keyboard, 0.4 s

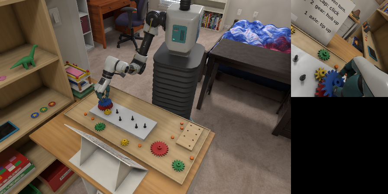R -239 783 891, -1 100 -1, -61 -1 -80, 8, tips 15 30 124, 16 62 125, 6 44 65, -9 41 57, -21 40 52. Base. Camera 886, 1 65 76, 100 -1 0

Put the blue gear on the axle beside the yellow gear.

> d57 f5 s29 q5 x8 middle 0 1 -1 ring 0 1 -1
